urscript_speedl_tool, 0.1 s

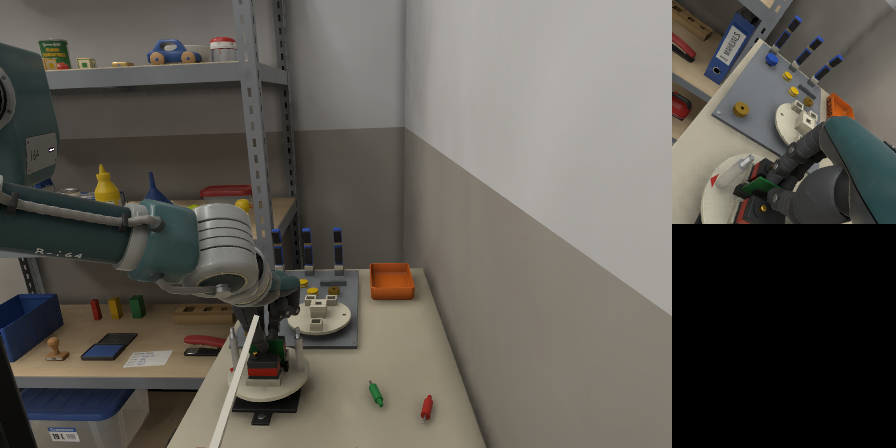R -113 317 491, 3 99 12, 14 -12 98, 0, tips 15 39 124, 24 52 125, 6 54 125, -11 43 56, -22 42 51. Base. Camera 397, -1 30 95, 100 4 0

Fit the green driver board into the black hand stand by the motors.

speedl(in_tool([0.000, 0.000, 0.000, 0.00, 0.00, 0.00]), a=5)
rq_move(255)
set_thumb([0.000, 0.000, 0.000])
set_index([-0.004, 0.012, 0.001])
set_middle([0.000, 0.011, -0.004])
set_ring([0.000, 0.000, 0.000])
set_little([0.000, 0.000, 0.000])
set_base([0.000, 0.000, 0.00])
